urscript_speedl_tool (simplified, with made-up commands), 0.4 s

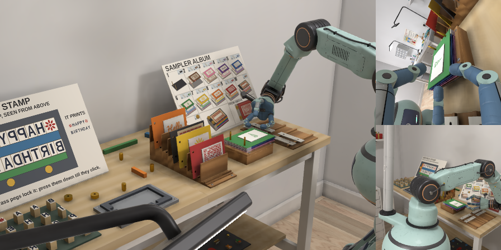R 249 747 1872, -35 14 -92, 9 99 12, 42, tips 0 -30 147, 24 14 146, -25 14 147. Base. Camera 821, 0 38 93, 100 -1 0

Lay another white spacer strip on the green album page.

speedl(in_tool([-0.063, -0.029, -0.058, -0.59, -0.18, -0.20]), a=5)
rq_move(23)
set_thumb([0.000, -0.074, 0.001])
set_index([0.066, 0.039, 0.001])
set_middle([-0.067, 0.038, 0.001])
set_base([0.000, 0.000, 0.000])
